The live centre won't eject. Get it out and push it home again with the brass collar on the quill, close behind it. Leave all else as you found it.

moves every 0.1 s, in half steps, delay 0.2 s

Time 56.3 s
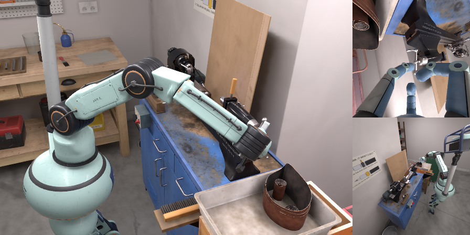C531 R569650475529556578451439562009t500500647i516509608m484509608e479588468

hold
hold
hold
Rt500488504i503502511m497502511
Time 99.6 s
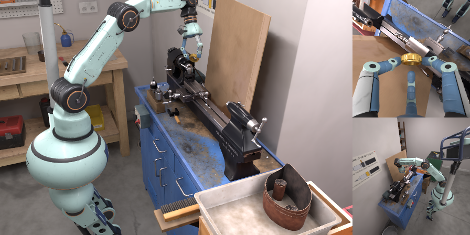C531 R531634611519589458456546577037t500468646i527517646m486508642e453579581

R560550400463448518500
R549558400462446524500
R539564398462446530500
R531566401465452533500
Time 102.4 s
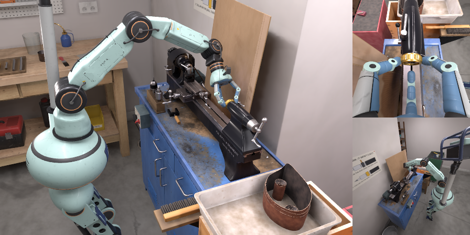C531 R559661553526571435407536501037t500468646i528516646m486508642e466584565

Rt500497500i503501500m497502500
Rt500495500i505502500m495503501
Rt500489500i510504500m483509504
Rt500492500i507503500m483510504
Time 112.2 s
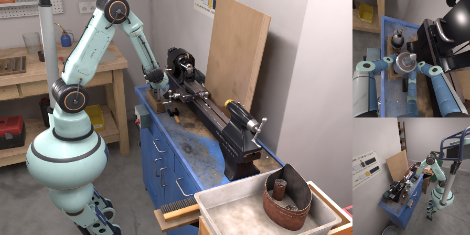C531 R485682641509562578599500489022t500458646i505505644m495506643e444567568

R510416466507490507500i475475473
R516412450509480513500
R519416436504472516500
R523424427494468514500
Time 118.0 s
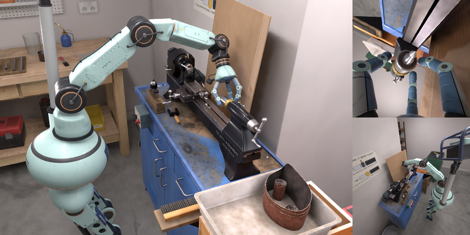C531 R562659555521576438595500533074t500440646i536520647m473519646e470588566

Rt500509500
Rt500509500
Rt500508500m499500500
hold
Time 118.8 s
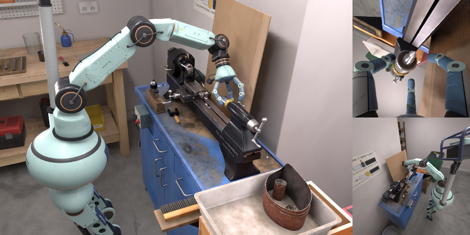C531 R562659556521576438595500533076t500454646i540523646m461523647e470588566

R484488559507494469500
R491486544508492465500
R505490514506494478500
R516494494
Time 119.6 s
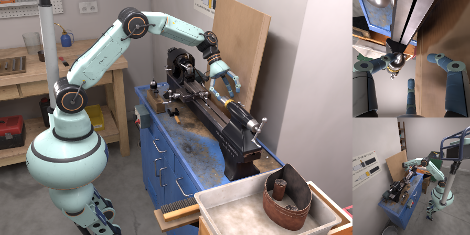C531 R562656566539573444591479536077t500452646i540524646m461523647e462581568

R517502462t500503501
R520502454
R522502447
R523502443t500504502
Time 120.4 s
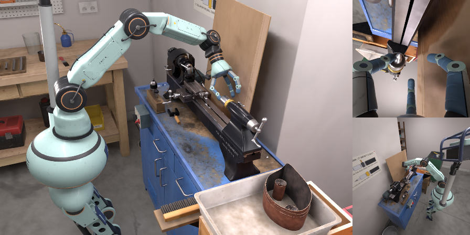C531 R562656565535575444593479529077t500452646i540524646m461523647e464582567

R511504462t500506502
R499506482
R492506500
R487508509492486500500t500501501i496497500m504498500
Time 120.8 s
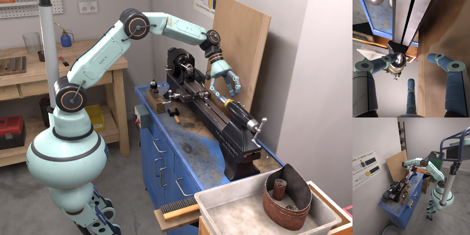C531 R561656565535575443593479530075t500456647i540524646m461523647e463581567

R485512495488490508500t500498500
R484512474487494515500t500502499i499499500m501500500
R496510457488496514500t500507498i496498499m504497499
R506506454t500502499i499500500m501499500
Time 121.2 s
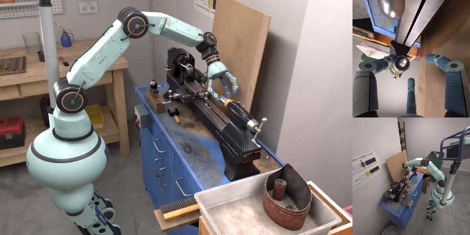C531 R558658563534572440593486535069t500457647i537521647m463521647e462581568

R508502471t500499500i498499500
R503500489499500501500
hold
Rt500505500i496498500m504498500
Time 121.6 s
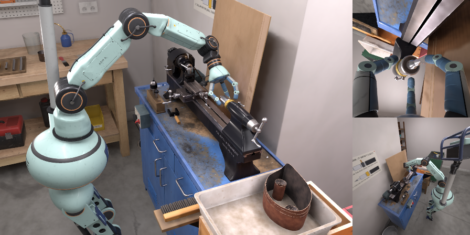C531 R559659557532572438592490537066t500459646i535521646m464520647e463581566

Rt500505500
Rt500505500i496498500m504498500
Rt500505500i496498500m504497500
Rt500505500i496498500m504497500
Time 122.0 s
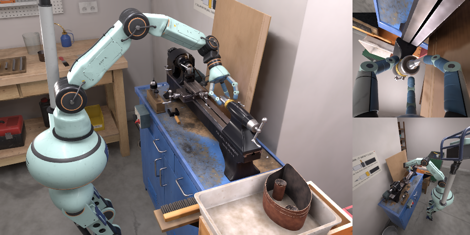C531 R559659557532572438592490537058t500464647i532519646m468519647e464581566

Rt500505500i496498500m504498500
Rt500499500i496498500m505498500
Rt500499500i497498500m505498500
R501500501i497497500m504497500
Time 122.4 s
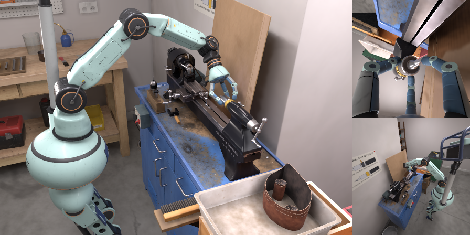C531 R559659557532572438593490537049t500467647i527516646m472516647e464581566

Ri497498500m501499500
Ri496498501
Ri496498501
Ri496498500
Ri495497500
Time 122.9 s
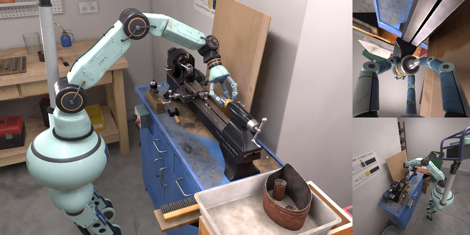C531 R559659557532571438592490537045t500465647i523514647m474515647e464581566

Ri495497500
Rt500505499i495497498m506497498
Rt500511497i489493494m513492495
Rt500517495i483489490m520488491
Rt500517494i483488490m519487491
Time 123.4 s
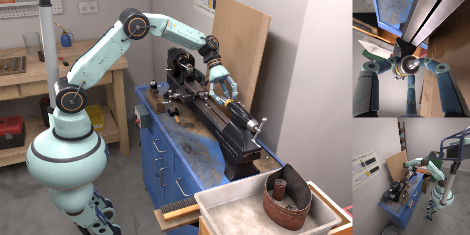C531 R559659557532571438592490537041t500466647i519512647m475515647e464581566

R497500503m514485492
R497500506t500517494m511485493
R495498507m510489494
R495498510t500516495i486487491
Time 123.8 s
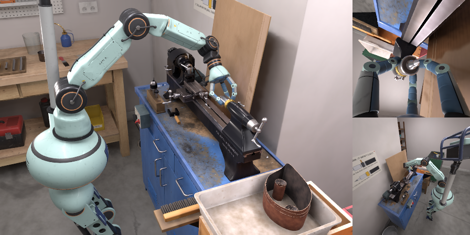C531 R559659557532571438592490537034t500467647i517512646m484515644e464581566

hold
hold
Rt500517494i489486491m507488495
hold
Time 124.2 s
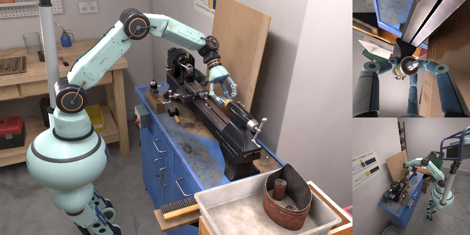C531 R559659558532571438592491537033t500467647i515512646m486515644e464581566

hold
R497496503
R499496499t500513496i492489494m505490497
R499496499t500504499i497496498m501497499
Rt500499500i501501500m499501500
Rt500497500i502502500m497502500
Rt500495500i504502500m495503501
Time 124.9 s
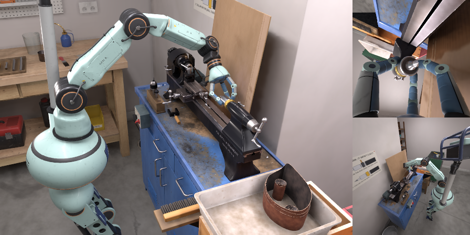C531 R559659558532571438592490537034t500466647i517513646m486515644e464581566

Rt500487499i519509499m482506502
Rt500492500i522509499m483504502
Rt500499500i515506500m486503502
Ri505501500m493501501
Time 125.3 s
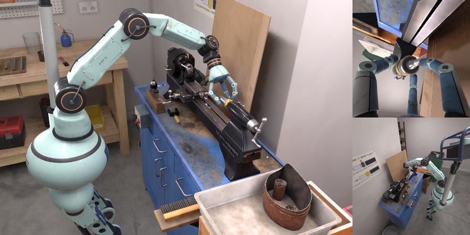C531 R559659558532571438592490537061t500455646i531520646m472520645e463581566

hold
R499498501i499499500m498500500
R495482510i499499500
R492464518
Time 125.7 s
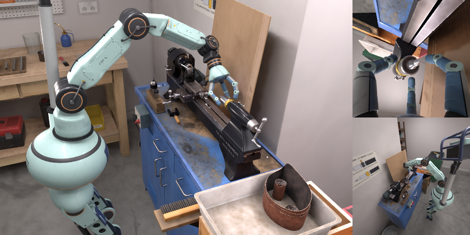C531 R559659558532572438592490537066t500458647i536521646m466521646e463581566

R485454519
R478448512
R462440497
R443434482
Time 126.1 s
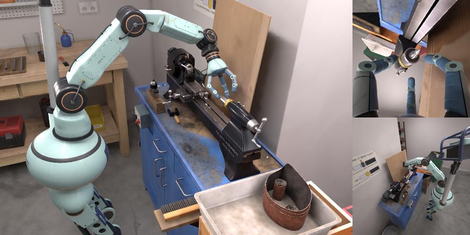C531 R556650561532571438592490537066t500459647i536520646m465521646e459577566

R433428475
R430428472
R433430472
R439434475
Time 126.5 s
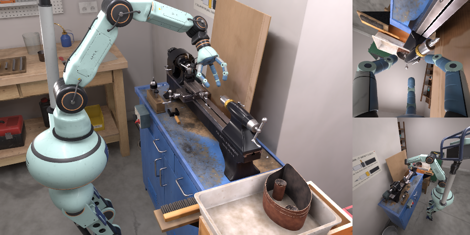C531 R542635557533571438592490537066t500459647i536520646m465521646e445565561

R462458486
R486484494
hold
hold
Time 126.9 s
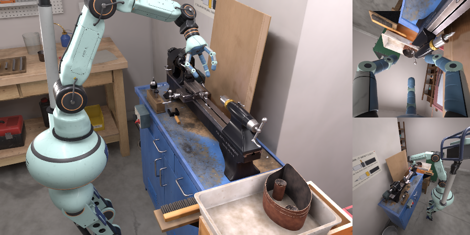C531 R533625553533572438592490537066t500459647i536520646m465521646e436560557

hold
hold
hold
hold
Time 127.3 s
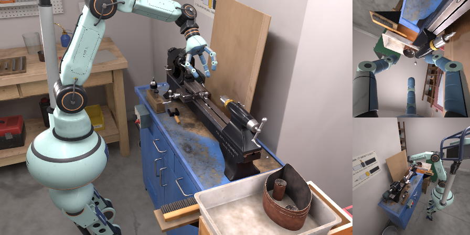C531 R534625553532572438592490537066t500459647i536520646m465521646e436560557

hold
hold
hold
hold
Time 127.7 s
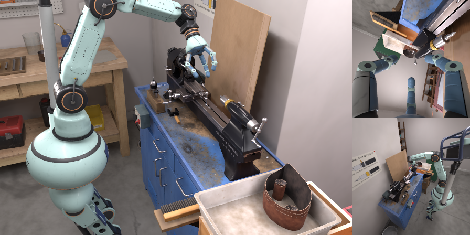C531 R534625553532572438592490537066t500459647i536520646m465521646e436560557

hold
hold
hold
hold
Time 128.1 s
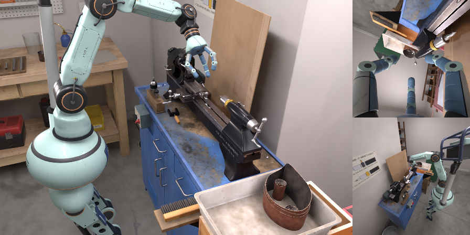C531 R534625553532572438592490537066t500459647i536520646m465521646e436560557

done
